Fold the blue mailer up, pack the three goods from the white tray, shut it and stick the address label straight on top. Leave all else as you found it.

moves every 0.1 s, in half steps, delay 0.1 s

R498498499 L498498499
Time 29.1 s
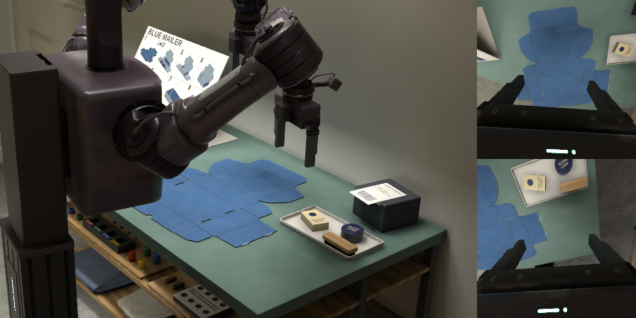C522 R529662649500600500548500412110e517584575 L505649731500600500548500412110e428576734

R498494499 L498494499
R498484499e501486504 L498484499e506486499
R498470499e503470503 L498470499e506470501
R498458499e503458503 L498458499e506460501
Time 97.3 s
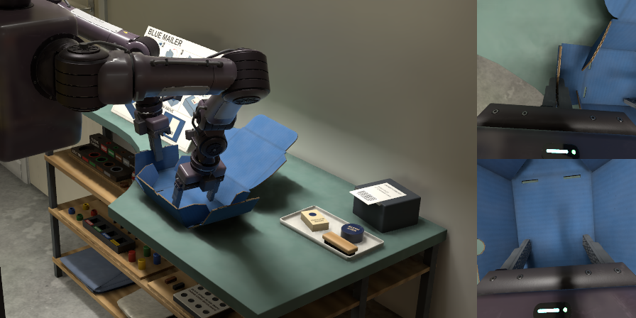C522 R473717699479592532584500554089e500608617 L449702737513599505554497416002e375604752

L531448448512502507500
L535460439517502510500
L535474439516502509500e591466458
L529488448512502507500e580456455
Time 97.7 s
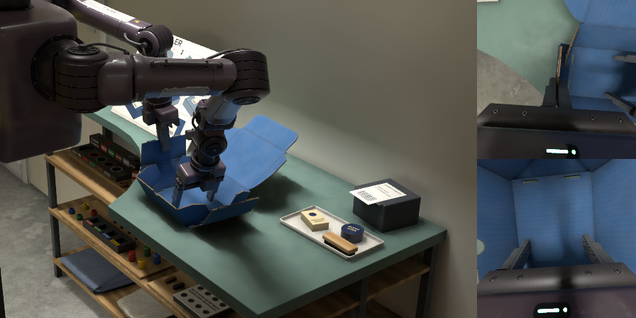C522 R472717699479592532584500554089e500608617 L455692726506599515554509416002e392598745

L522494460510502506500e566464456
L516498470507502504500e546482467
hold
L501496494
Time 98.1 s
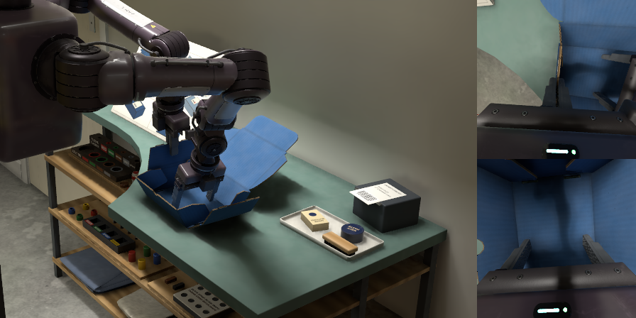C522 R472717699479592532584500554089e500607617 L460692719501597522553518417002e402594738

L484494520485502489500
L465494545473502480528
L455506562463502474500
L455512564459502473500
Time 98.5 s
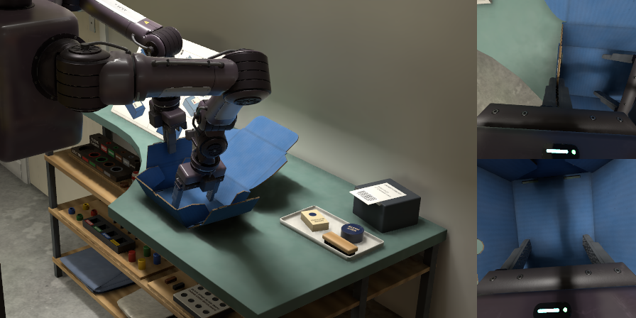C522 R472717699479592533584500554089e500608617 L456692726510599509554502416002e382596750

L465492551466502477500
L474462537478500485500
L482450527483500490500
L485456524486500493500
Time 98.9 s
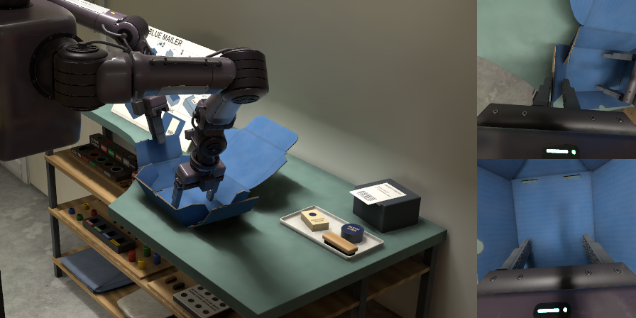C522 R472717699479592532584500554089e500608617 L448688736525596487552475418030e360598754

L491472516491500496500
hold
hold
hold
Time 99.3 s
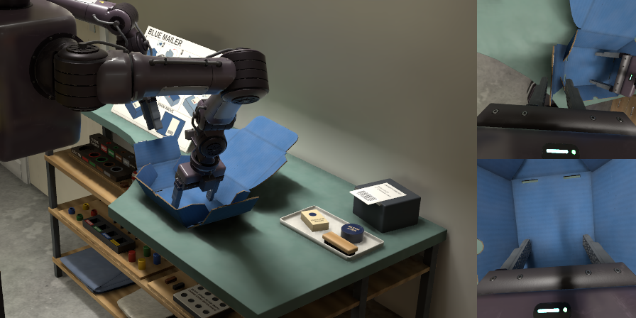C522 R472717699479592532584500554089e500608617 L447683739528594481551469420030e356597754

R503482493 L500498500
R506448488498502499506 L497496507503500497520
R509426484492502494500 L490502521515496486500
R513428468485502489500e498440500 L481510533529490475500
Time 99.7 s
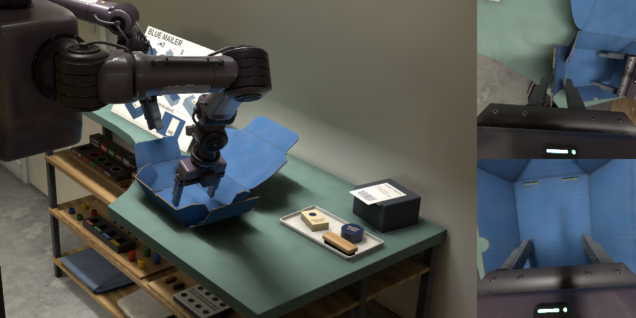C522 R474708697481594529584500554089e501602614 L447684742532594486551471419030e352598754

R518432461480500486500 L475518543536486467500
R525440455478500485514 L476524547537486467500
R536464444478500485500 L487532534525488474500
R547490436478500487500 L497538515510494481500
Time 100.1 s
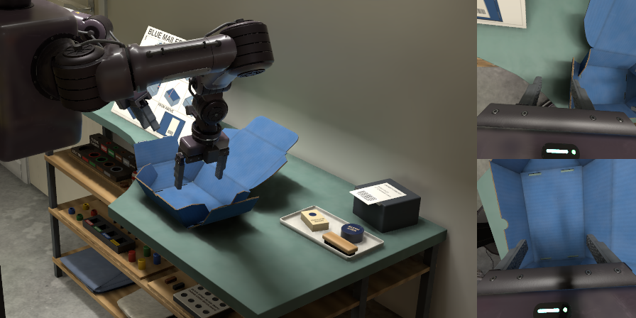C522 R478696689490598517584499554109e500590613 L442688750551585510552478418050e336603752

R553504428478500487500e497480497 L505542503504496483500
R550506431480500486500 L506538499503496485500
R529502456488500491500 L500522498502498491500
L497506497
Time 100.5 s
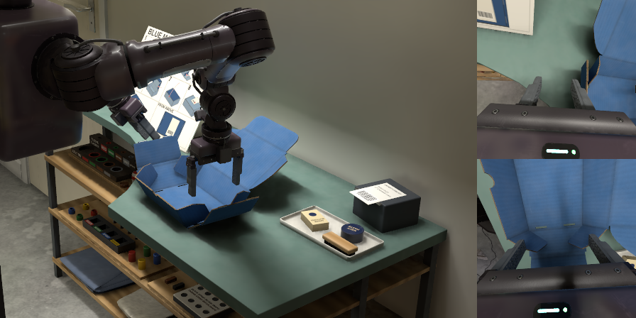C522 R488697675500600502584499554109e500587611 L443696751560579514552475419050e334607751

hold
hold
R499500496
hold
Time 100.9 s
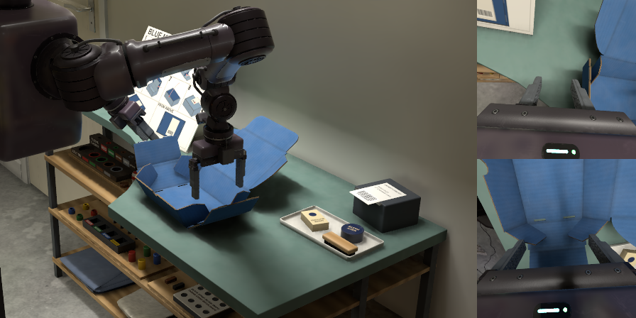C522 R488697674501600501584499554109e500587612 L443697751560578514552474419050e334607751

hold
L499498494
hold
hold
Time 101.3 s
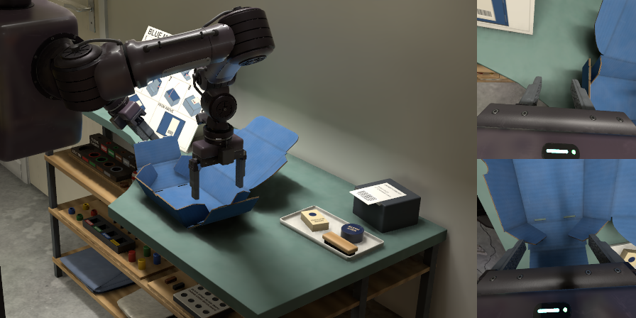C522 R488697674501600501584499554109e500587612 L443697751560578514552474419050e334607751

L500498498
hold
R501506498
R503516495500502500500
R501524496 L501508498
R501524498500500500500 L505524495
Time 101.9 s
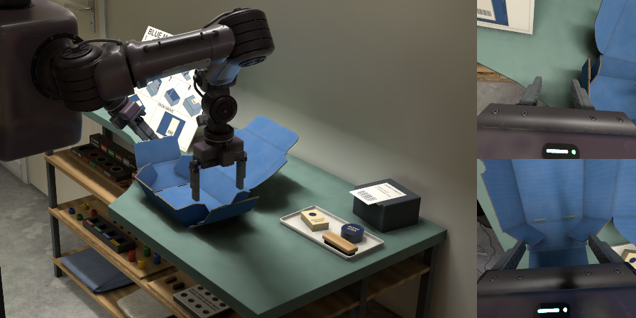C522 R489699674501600501585499553109e500589612 L443697751561578514552474419050e334607751

R497518503500500500478 L516514482501500498500e528506508
R488516509 L530482462505500497500e531498509
R481516517500498502460 L540462450507498494500e533496509
R480520519500498502460 L541468445507498494500e543498509
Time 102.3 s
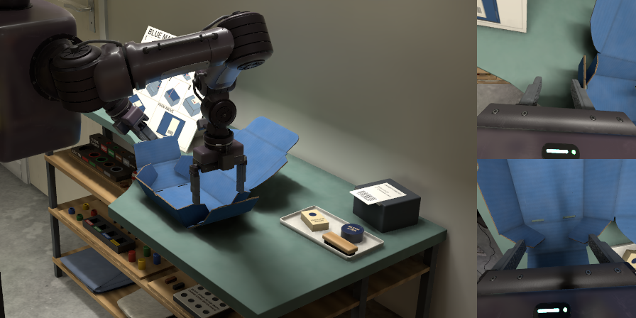C522 R488700675502600501585498553100e499589615 L449695743562576517552476418050e340607753

R481524517501498504460 L540480450504498493500
R485526514501498504468 L537490455504498493500
R488528509499500504470 L530496460505498495500
R495526503 L521500468
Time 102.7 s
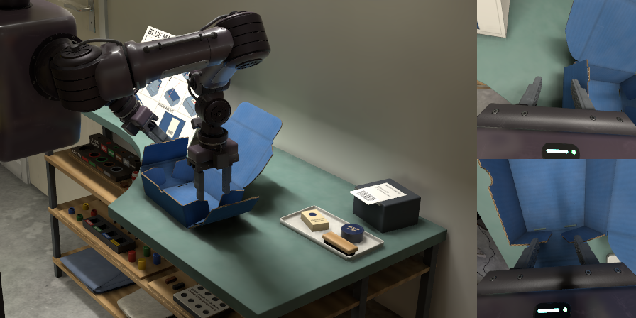C522 R485702679502600501585498553044e498591619 L456693735566573520552476418050e349609754

R498522499 L513500478
R499522496
hold
hold
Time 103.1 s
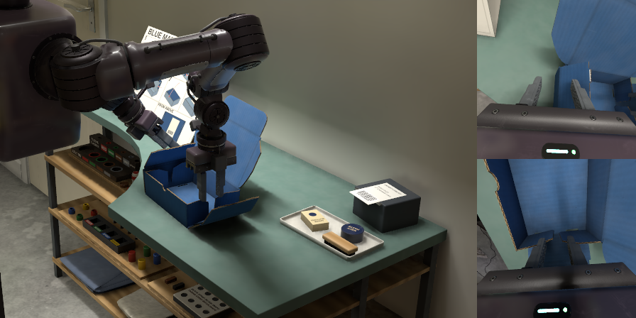C522 R484703679501600501585499553036e498592619 L458693731566572521552476418050e352610754

R501522496
hold
L502502501
hold
hold
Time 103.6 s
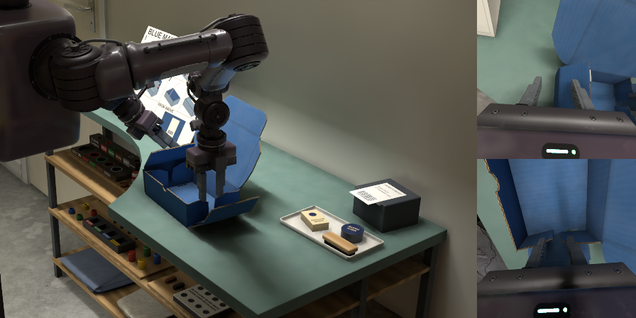C522 R484703679501600501585499553036e498592619 L458693731566572521552476418050e351610754

hold
L514510482
L527518465500498500500
L528528461e551516500
R503520495 L524534470500500500507
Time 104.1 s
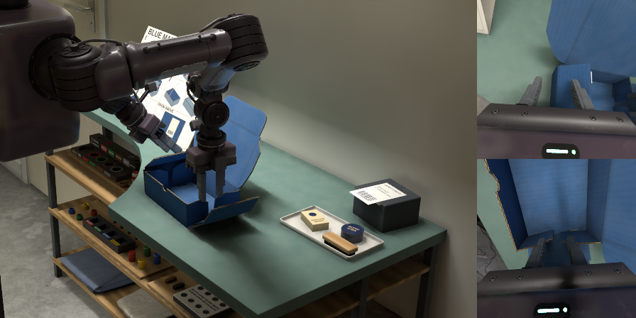C522 R484703679501600501585499553036e498592619 L461695727566572521553476418050e359613754

L514532482
L505532495500500502500
L502540500505500505500
L502548501514502509477
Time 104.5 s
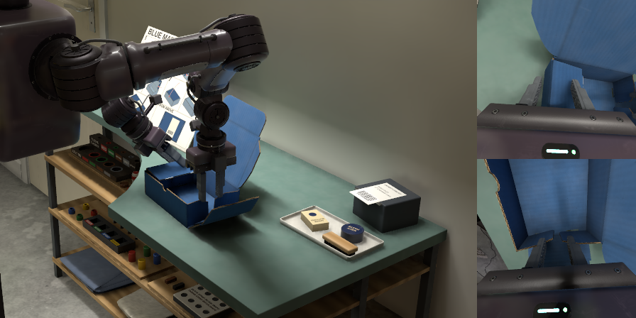C522 R484703680501600501585499553036e498592619 L463703724566572522553477418056e364617753

L499544502522500515500e549516491
L499534502527500518460e555516487
L497526507522500515460e540514489
L494522510512500509460
